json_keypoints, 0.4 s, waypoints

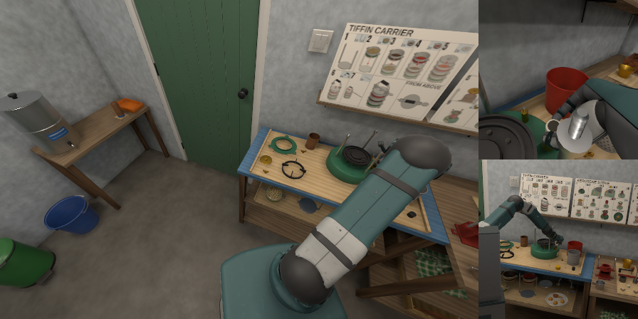R 454 -610 122, 54 -6 -84, -10 -99 0, 10, tips 15 29 124, 16 63 125, 7 45 62. Base. Camera 17 161 773, 65 -10 -75, -15 -99 0
{"arm": {"points": [388.5, -603.4, 222.4, 455.3, -595.6, 122.0, 452.3, -625.1, 122.1], "thumb": [15.3, 29.1, 124.2], "index": [15.6, 62.8, 125.3], "middle": [6.5, 44.8, 62.4]}, "base": [0.0, 0.0, 0.000]}

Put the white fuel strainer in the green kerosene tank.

{"arm": {"points": [390.5, -599.9, 222.6, 456.4, -595.6, 121.9, 454.4, -615.5, 121.7], "thumb": [16.1, 41.9, 121.3], "index": [16.6, 50.4, 121.2]}}
